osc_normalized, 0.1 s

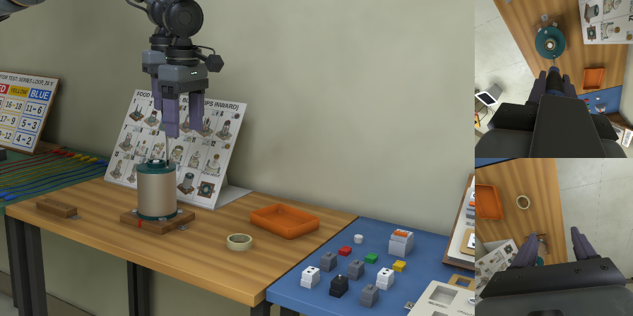R 385 -274 289, 1 0 -100, -93 -37 -1, 62. L 447 -73 299, 1 1 -100, 99 -14 0, 30. Base. Camera -109 -1184 514, 54 80 -27, 83 -56 1

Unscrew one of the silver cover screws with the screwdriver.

[0.000, 0.000, 0.000, 0.000, 0.000, 0.000, -0.32, -0.001, -0.001, -0.002, 0.001, 0.000, -0.323, 0.99, 0.000, 0.000, 0.000]
